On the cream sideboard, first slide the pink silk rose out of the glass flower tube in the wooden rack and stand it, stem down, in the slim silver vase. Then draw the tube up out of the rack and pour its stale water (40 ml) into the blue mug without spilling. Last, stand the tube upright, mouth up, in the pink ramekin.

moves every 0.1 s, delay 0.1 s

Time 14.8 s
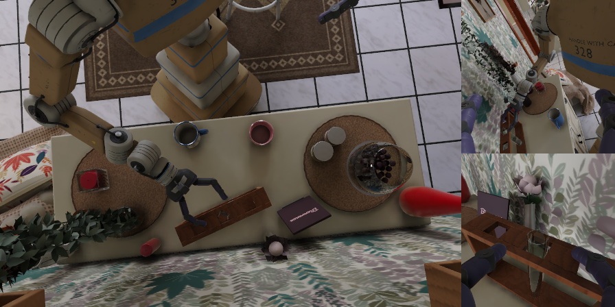C584 R488725234572538442438500422072t500457646i500545646e383698305 L538634337408529472486541590126t500575646i500426647e585626420

R510507492i500488500
R509506494t500503500i500488500
R506504497t500511500i500488500
R503502499t500512500i500488500
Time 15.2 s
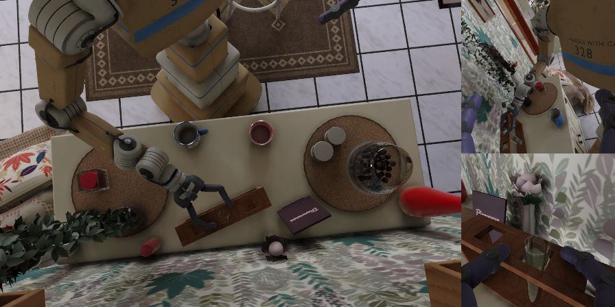C584 R493728230572538442438500422055t500460646i500532647e388700302 L538634337408529472486541590126t500575646i500426647e585626420

R500501500t500512500i500489500
R499501500t500512500i500495500
Rt500505500i500499500
Rt500503499i500493498
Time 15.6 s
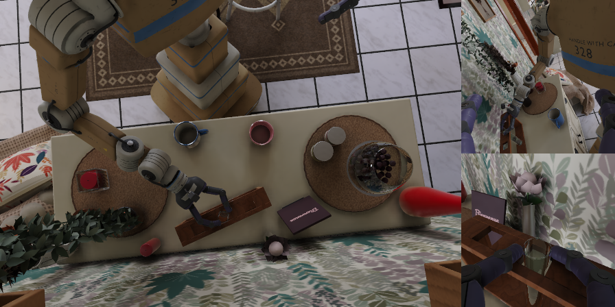C584 R494729229572538442438500422029t500476646i500521647e390700302 L538634337408529472486541590126t500575646i500426647e585626420

Rt500505498i500487496
Rt500506498i500487496
Ri500489497
Rt500507498
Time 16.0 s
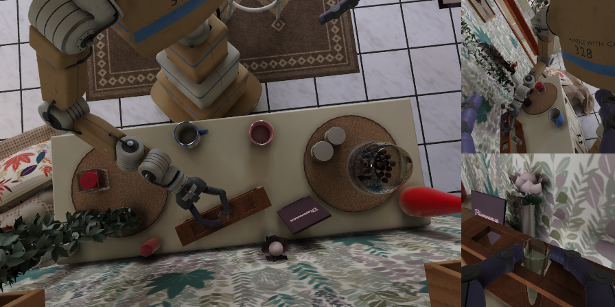C584 R494729229572538442438500422025t500476645i500518646e390700302 L538634337408529472486541590126t500575646i500426647e585626420

hold
hold
R497501502
R497502503
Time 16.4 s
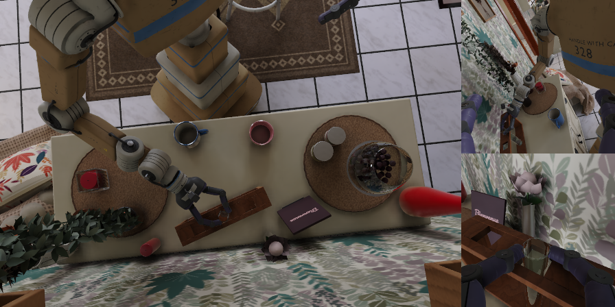C584 R494729229572538442438500422025t500477645i500518646e390700302 L538634337408529472486541590126t500575646i500426647e585626420

hold
hold
hold
R498493502
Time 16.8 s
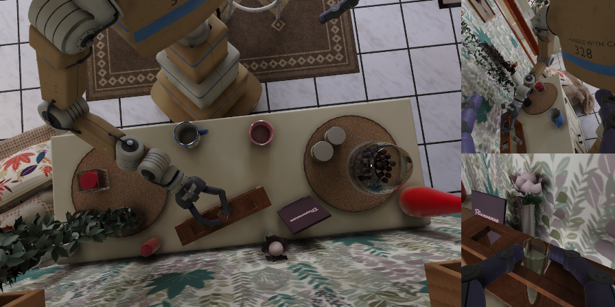C584 R494729229572538442438500422025t500477645i500518646e390700302 L538634337408529472486541590126t500575646i500426647e585626420

R499483502t500513496i500481493e511497484
R499471501t500521492i500470486e509494480
R498464502t500524490i500467483e509493478
R498460502i500466482e510492476
